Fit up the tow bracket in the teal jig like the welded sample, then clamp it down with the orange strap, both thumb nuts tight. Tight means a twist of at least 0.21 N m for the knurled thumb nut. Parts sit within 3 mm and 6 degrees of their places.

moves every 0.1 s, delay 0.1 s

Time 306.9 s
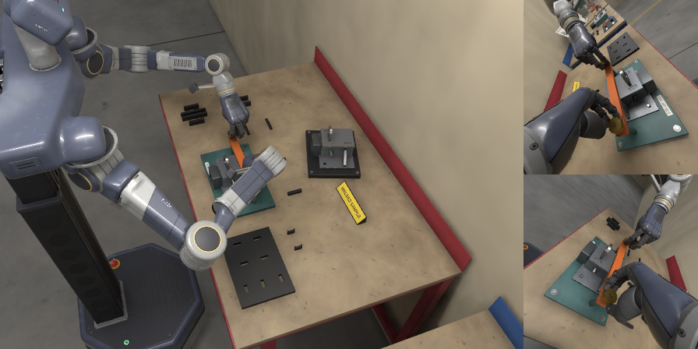C549 R494769473499600500467500594019t505529623i525561625m505567626r490541557l478541552e469715383 L477768526502600499451502587000t502445616i526445625m501442626r490457556l478458551e394728576

R501499502500520499500
R501499501500530499500t519533486r499501499e490497483
R501499501500521499500
Rt521533486i495485494
hold
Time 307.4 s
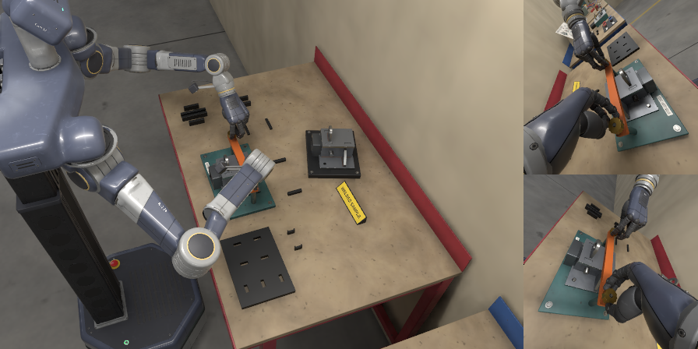C549 R494769474499600500495500600020t506529623i526561625m507567626r490542556l478542551e466714378 L477768526502600499451502587000t502445616i526445625m501442626r490457556l478458551e394728576

Rt522533486m498479491r500501500
R502499501499506499500t522534485
R502499500499521499500
R501499500500531499500
R501499500500522499500
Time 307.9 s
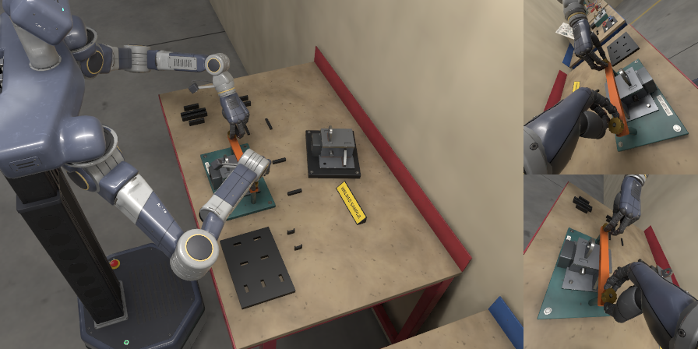C549 R494769474499600500514500599021t515529624i524562625m506567626r490543556l478542551e465714377 L477768526502600499451502587000t502445616i526445625m501442626r490457556l478458551e394728576

R505498499t504526488m500479490
Rt491508497i498486495m500481492 Lt516485493
Ri499486495
Rt491508497i499486495m499483493 Lt513486493m504519490
Rt491510496i499484494m499482492 Lt510498499i496508496m504512493r500501502l501501502
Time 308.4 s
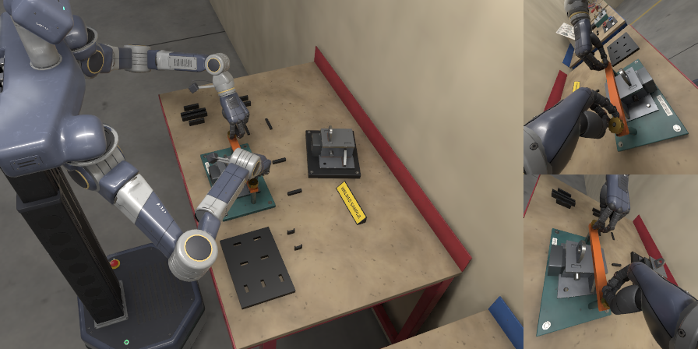C549 R494769476499600501526499597000t528552616i522557624m506561625r490543556l478542551e464714376 L477768526502600498451502587000t502445616i526444626m501441626r490457556l478458551e394728576

Rm499481491 Lt508520507i498491500m502496498r500502507l501501503
Rt491511495i498483494m498480491 Lt507532508i499485500m500485499l501502507
R502500493t491512494 Lt508537509i500485500m501486500l500501504
Rt490513494i496482493 Lt509543509i499486500m501489501r500500502
Rt490514493m494480490 Lt512547507i499494499m500495500r500500502l500500502
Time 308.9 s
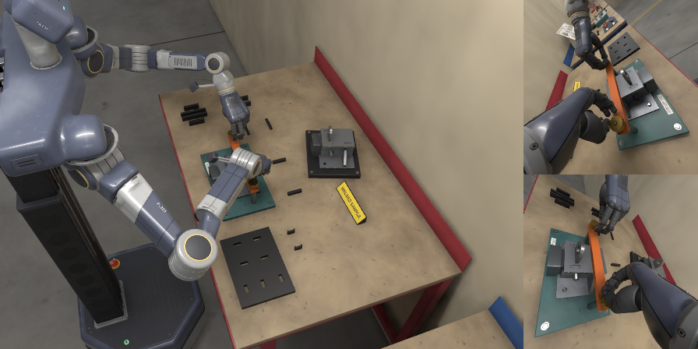C549 R494769476500600501526499596000t530552617i525556625m511560626r490543556l478542551e464714376 L477768527502600498452502587008t503452616i525429626m507428625r490459563l479460556e394727576

Rt490515493m494479490 Lt515548506i499498500
Ri494481492 Lt516525501r500500502
Rt491516492 Lt504495501l500500501
Rm497479489 L500499497t498484501r500501501
Ri499480492 Lt495483501r500501501l500501501
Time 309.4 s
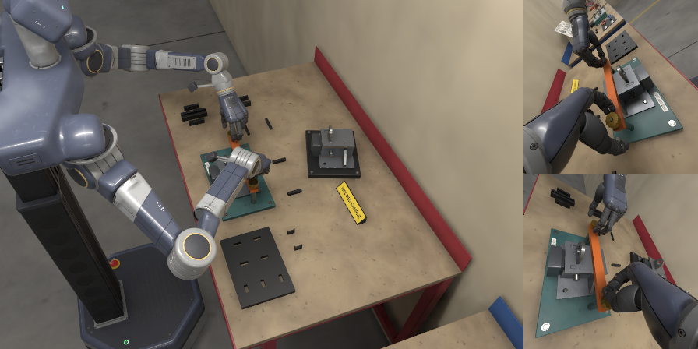C549 R494769476500600501526499597000t527553618i520556625m507559627r490543556l478542551e464714376 L476769529500600499451501587055t519495624i524425626m507425625r490459565l478460559e393728576

R502501491499501500500i500481492 Lt497491500
hold
Rt492516491i499481491m496479489 L499499497500496500500
Rt492516491 L499499498500482500500
L499499498501467500500e481509500
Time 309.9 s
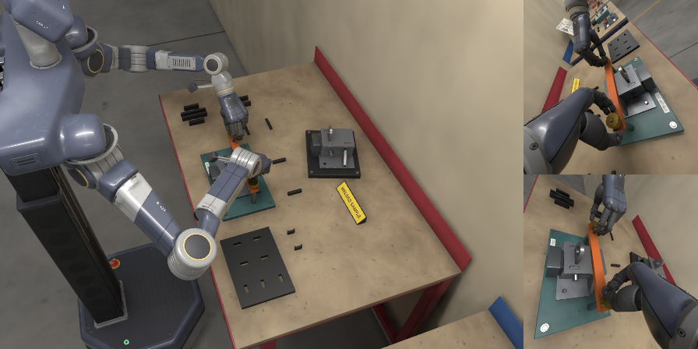C549 R494769476500600501526499596000t528552619i522555625m508558627r490543556l478542551e464714376 L476769528500600499445501584042t515482625i524425626m507425625r490460566l478461559e393728576

Rt492517490i497481492 L499499497501461500500
L499499497500461500500
Rm497478489 L499498497500461500500
Rt491519489m496477488 L499499497500460500500
L500499497500460500500
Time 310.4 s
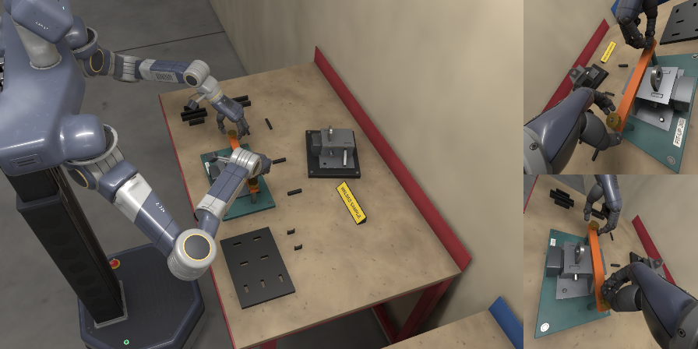C549 R494768476500600501526499596000t529551619i530556626m507558628r490543556l478542551e464714376 L476769528500600499403500525042t515482625i524425626m507425625r490460566l478461559e384736572

L500499498501464500500t500496500i500506500m500505500
L500499498501479500500
Lt500496500i500506500m500505500
Lt500495500i500506500m500505500
Li500506500m500505500
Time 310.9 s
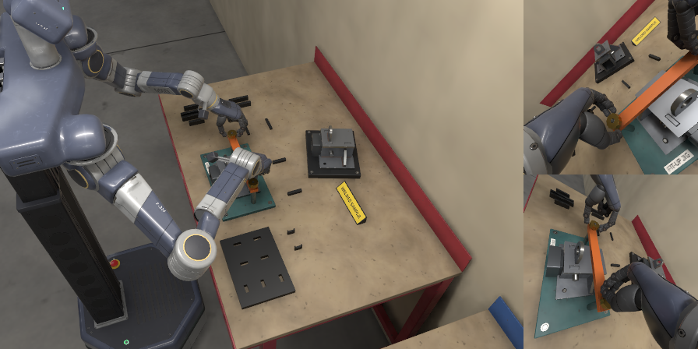C549 R494768476500600501526499596000t530551619i530556627m509558628r490543556l478542551e464714376 L476769528501600499401501484031t515477625i524432626m507431625r490460566l478461559e386743564

Lt500495500i500506500m500505500
Lt500495500i500501499m500505500
Lt500500499m500502500
Lt501486496i498510497m499506497r500500499l501500499
Lt502474492i498517496m499511495r500500497l501500497
L499499498500504500500t502474492i498516496m499511495
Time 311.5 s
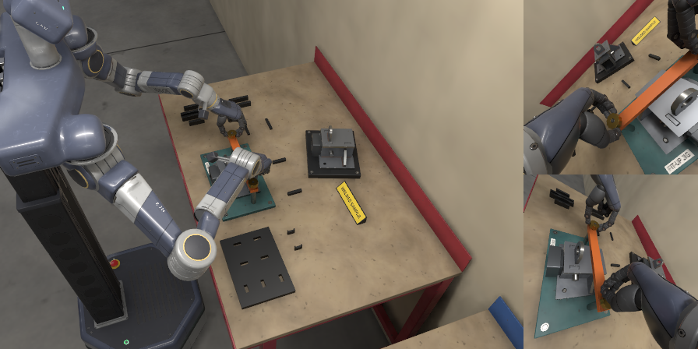C549 R494768476500600501526499596000t530551619i530556627m509558628r490543556l478542551e464714376 L476769528501600500401500484024t515474624i524434625m506435625r490460565l479461559e386743564

L499499498500523500500r500500497l501500497e494486516
L499499498501537500500t503476492r500500497l501499497
L499499498500525500500t501473490i497517494m500511495r500500497
Lt498470488i497520493m500512495r500500497l500500498
Lt496468487i496522492m500512495r500500497l500500498
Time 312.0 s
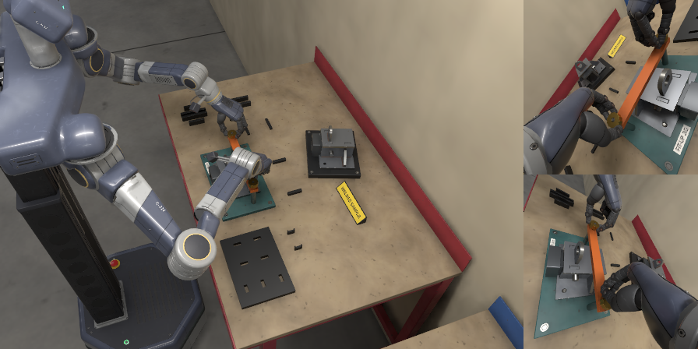C549 R494768476500600501526499596000t530551619i530557627m509558628r490543556l478542551e464714376 L476769529500600499402500521021t521472624i524434626m505438624r491460561l479460554e384737571

Lt495468487l500500498
L499499496501504500500r500499498l500499498
L499499497501514500500t495468487
L499499497500521500500
L499499497500514500500t493468487r499499499l500499499
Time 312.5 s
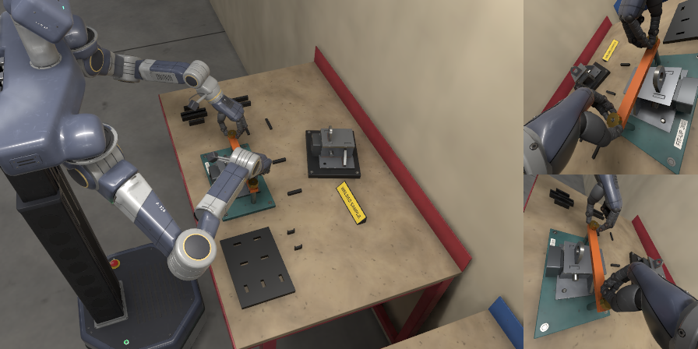C549 R494768476500600501526499596000t530551619i530557627m509558628r490543556l478542551e464714376 L476769529500600500406500534020t522471624i522434626m504439624r491459557l479460552e384736572

L498499496500505500500t490468486
hold
Lt487468486m502510495r500499499
L498499496500504500500
L498499496500515500500t486469486r500498499
L498499495501522500500t485468486e508486509
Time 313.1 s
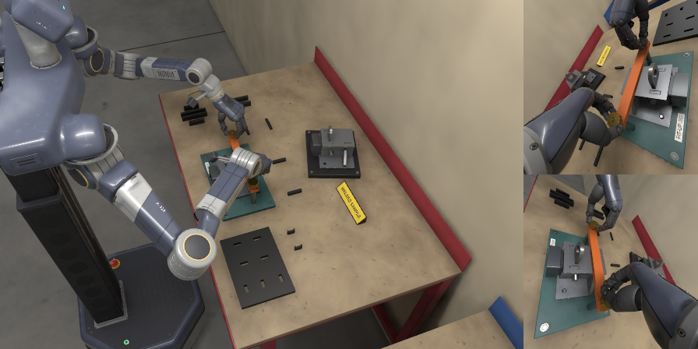C549 R494768476500600501526499596000t530551619i530557627m509558628r490543556l478542551e464714376 L476769529500600499409501542020t523471624i522433626m505439624r490458556l478459551e384734574

L498499494500516500500e507489507
Lt503474490i498528490m500511496
Lt515486495i498523492m499510495
L492499495501501501500m499511495
Lt513489496i496521493m498513494
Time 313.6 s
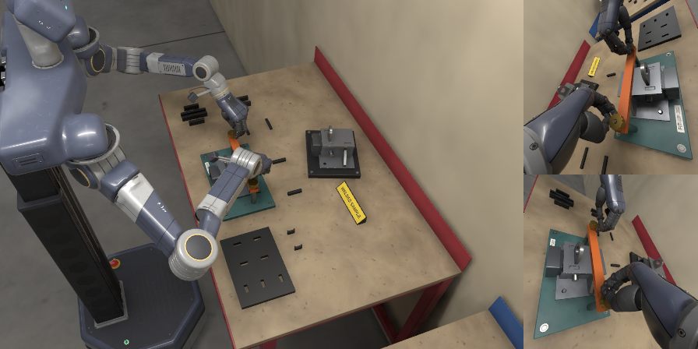C549 R495769476499600502526499596000t530551619i530557627m509557627r490543556l478542551e464714375 L478769528501600499420502559000t504448615i524439625m507442623r490457556l478459551e387730576

Lt513489496i498522492m499514494
Lt511490496i499519493
Lt511501502i499512495m500506497r500501502l500501501
Lt508521507i499496499m499492500r500502506l501502505
Lt507533508i500489499m499484501r500504507l501503506
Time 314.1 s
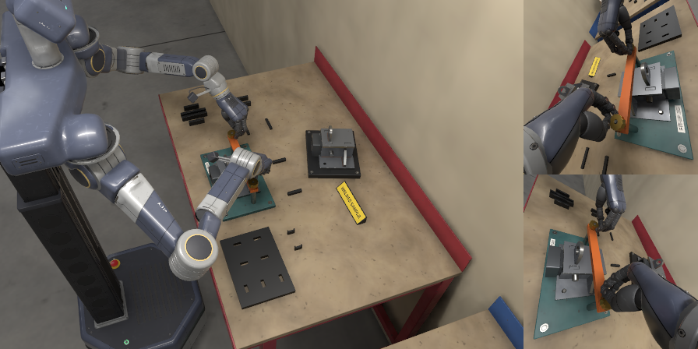C549 R495769476499600502526499596000t530551619i530557627m509557627r490543556l478542551e464714375 L478769529502600499419502559000t505448616i524439626m507442624r490457556l478459551e387730576

Lt508537508i500487499m500485500r500502507l500501507
Lt510541509i500488500m500490501l500500504
Lt514540506i500495500r500499503l500499503
Lt515531502
L500500499t504501500r500500501
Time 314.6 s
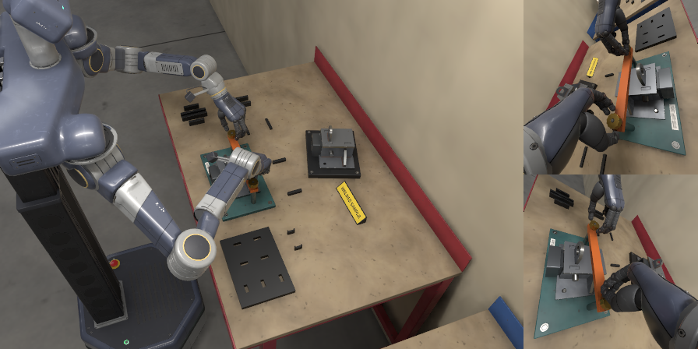C549 R494768476500600501526499596000t529551619i530557627m509558628r490543556l478542551e464714376 L475769528500600500420501560051t515491624i524424625m507425625r490460565l479461559e386730576

Lt499489501
Lt497486501
Lt498492500
hold
hold
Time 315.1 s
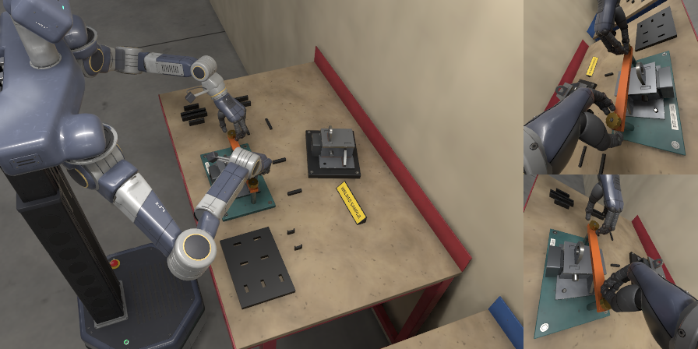C549 R494768476500600501526499596000t529551619i530557627m509558628r490543556l478542551e464714376 L476769528500600499420500560043t515483625i524425625m507425626r490460566l479461560e386730576

L499499498500495500500
L499499497500478500500
L499499497501461500500
L499499497501452500500
L500498497500451500500t500497500i500503500m500504500
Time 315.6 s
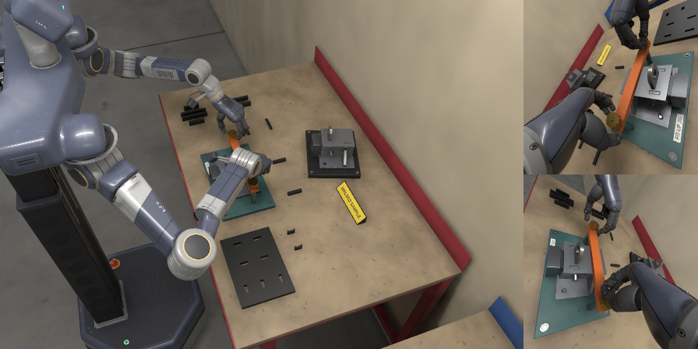C549 R494768476500600501526499596000t529551619i530557627m509558628r490543556l478542551e464714376 L476770529500600500405500531042t515482624i524425625m507425626r490460566l479461560e384734573

L500498497500468499500t500496500i500505500m500506500
L500499497501488499500t500496500i500505500
L499499498501498500500t500496500i500505500m500506500
Lt500496500i500505500m500506500
Lt500496500i500505500m500506500
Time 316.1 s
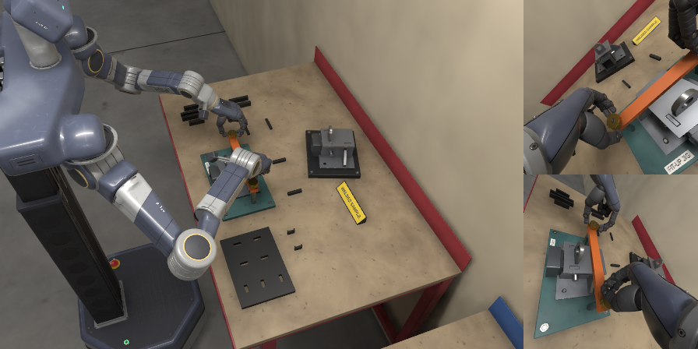C549 R494768476500600501526499596000t529551619i530557627m509558628r490543556l478542551e464714376 L476769528501600499401501483032t515478624i524430625m507431626r490460566l479461560e386742565

Lt500496500i500505500m500501500
Lt500495500i499500500
L499499497t500489497i499506498m499507497r500500499l500500499
Lt502477492i498512496m499514494r500500497l500500497
L499499497500502500500t504466486i498519493m499519491
L499499497500519500500t504467487i498518494r500500497l501500497
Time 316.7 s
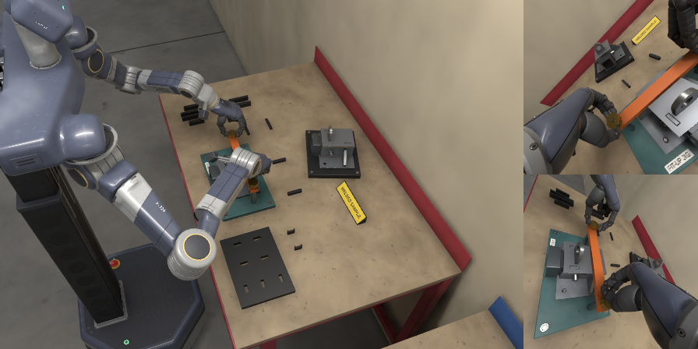C549 R494768476500600501526499596000t529551619i530557627m509558628r490543556l478542551e464714376 L476769528500600500401500484023t515473624i524434625m506436625r490460564l478460558e386742565

L499499497500537500500i497518494r500500497l501499498e493478525
L499498496500529500500i497519494m499516493l501499498
L499498496500511499500t498468487r500500497l500500498
L499498495500503499500
Lt495468486m501513494r500499497l500500498
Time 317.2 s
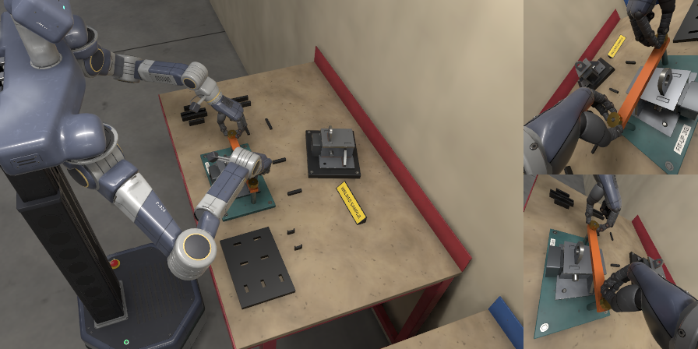C549 R494768476500600501526499596000t529551619i530557627m509558628r490543556l478542551e464714376 L476769529501600500402501521020t521472624i524433625m504439624r490460560l479460554e384736572

L499499496500502500500
L499499496500511500500t494468487r500499498l500499498
L499499495500521500500
L499499495500517500500t492469487r499499498l500499498
hold
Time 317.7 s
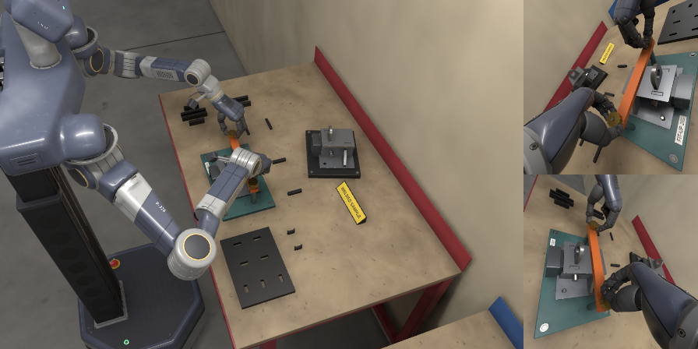C549 R494768476500600501526499596000t529551619i530557627m509558628r490543556l478542551e464714376 L476769529500600500408501538020t523471624i524433626m505440624r490459557l478459552e384733574

Lt488469487i498521493m501512495r499499499l500499499
hold
Rt496518490i491481492m496479488 Lt492474490i498517495m501509496r500499500
Rt494510495i492486494m497486492r500499502l500499501 Lt495490497i499506498m500504498
Rt489487503i495502498m498503497r500498505l501498505 Lt500501500i499499500m500499500r500501500
Rt488472506i496516500m499513499r500499506l501497506 Lt500502500i499498500m500498500r500501500
Rt490470506i498518499m499517498r500499504l501499504 Lt499503500i500497500m500497500
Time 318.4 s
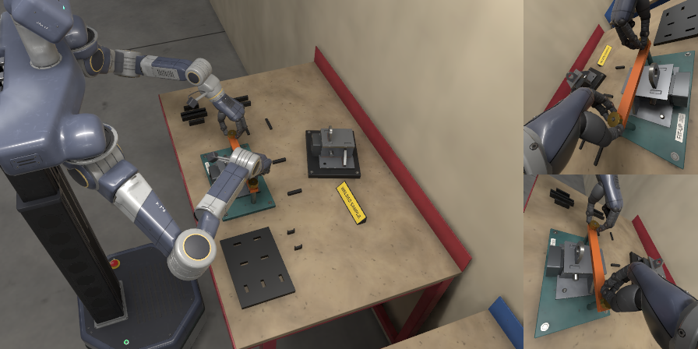C549 R494769476500600501526499596000t530551618i527558626m508560627r490542558l478541552e464714375 L476769529501600500408501540021t524472624i524432626m504440625r490458556l478458551e384733575

Rt487461507i499514500m499516499 Lt499504500i500496500m500497499
Rt485457505i498507499m499508499r500500502l500500502 L499499496t496510500i500491499m501487499r500501504l501502503
Rt481459503m500502500r500500502 Lt494508501i500494500m501485500r500501503l500501503
Rt491488499m500499500r500500502 Lt494505500m502487500r500501507l501502506
Rt500506500r500500502l500500502 Lt495502500m502497500l500501504
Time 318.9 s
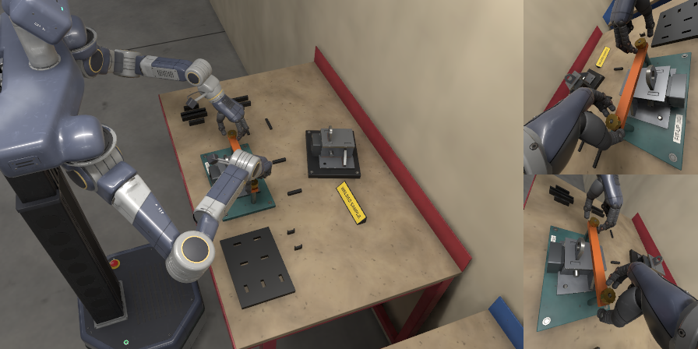C549 R495769473500600500527500596053t514508624i524576625m506578625r490541563l478539558e463714375 L476769527500600499409501542042t521481624i523423625m505426625r490460559l478459553e385732575

Rt504513501 Li500501500m501502500
Rt504510501r500499501 Lt498500500r500500502l500500502
Rr500499501 Lr500500502
Rl501500500 Lr500500502l501500502
Rt500501500 L499499499
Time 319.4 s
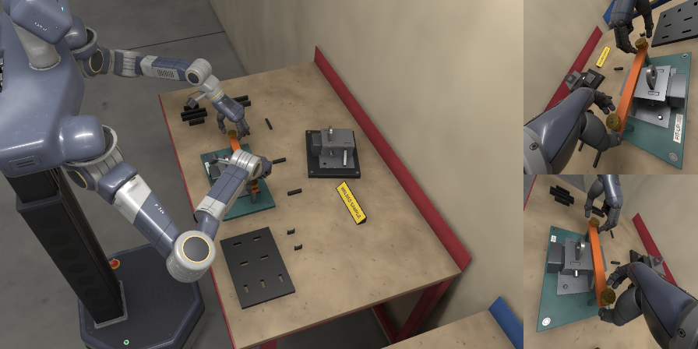C549 R495769474500600500527500596045t515516625i524576625m506577625r490540566l478539559e463714375 L476769528500600499409501542044t515483624i523424626m506424625r490460565l478460558e384732575

R499495500 L499495499
R499489499 L498490500
R497481496e503487497 L495481501
R494473492 L490473503
R489468484 L482468507
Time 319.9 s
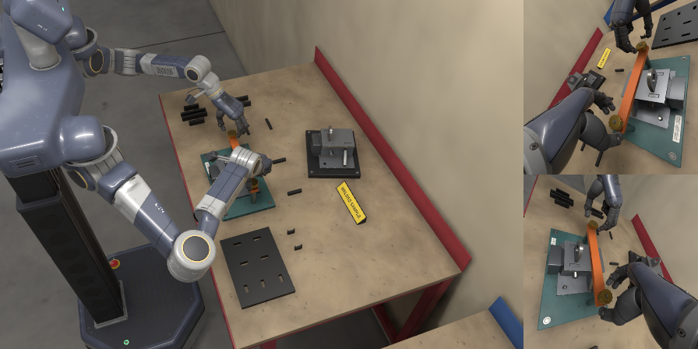C549 R494763473500600500527500596044t515517625i524576625m506577625r490540566l479539559e464709373 L475763528500600499409501542044t515483624i523424626m506424625r490460566l479461559e384729577

R485466476 L473466510e485486512
R483465473 L469465511e481484512
R482467473 L469467511
R486474479 L476475509
R492483486 L484484506
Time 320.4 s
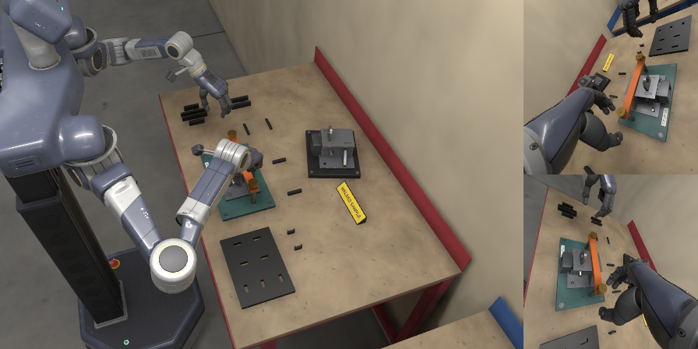C549 R487746461500600500527500596044t515517625i524576625m506577625r490540566l479539559e456703362 L462746533501600500409501541044t515483624i524424626m506424625r490460566l479461559e376724582

R496492493 L493492503
L498498501
hold
hold
hold
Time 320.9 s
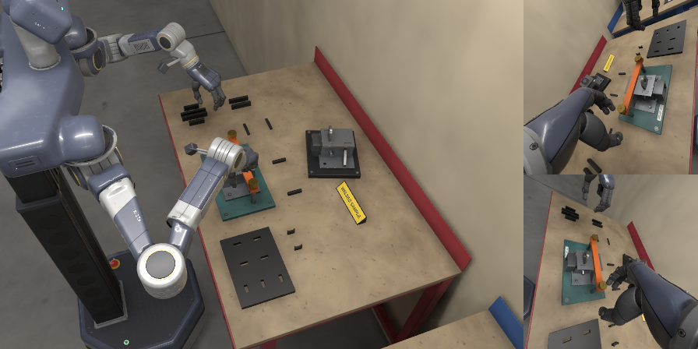C549 R485742457500600500527500596044t515517625i524576625m506577625r490540566l479539559e453701359 L458742535500600499409501542044t515483624i524424626m506424625r490460566l479461559e373722583

hold
hold
hold
hold
hold
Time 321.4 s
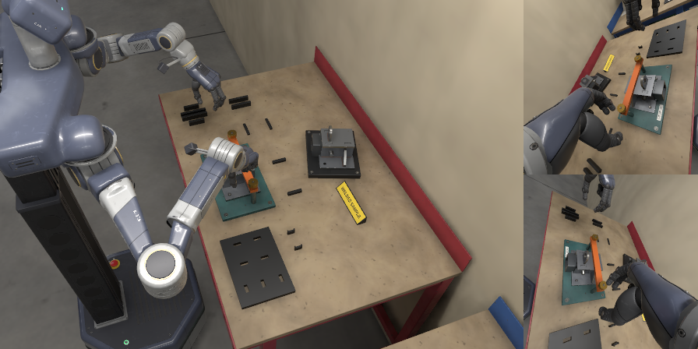C549 R485742457500600500527500596044t515517625i524576625m506577625r490540566l479539559e453701359 L458742535500600499409501542044t515483624i524424626m506424625r490460566l479461559e373722583

hold
hold
hold
hold
hold
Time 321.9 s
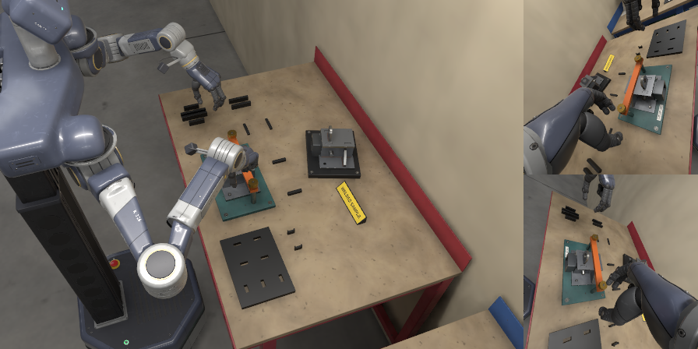C549 R485742457500600500527500596044t515517625i524576625m506577625r490540566l479539559e453701359 L458742535500600499409501542044t515483624i524424626m506424625r490460566l479461559e373722583

done
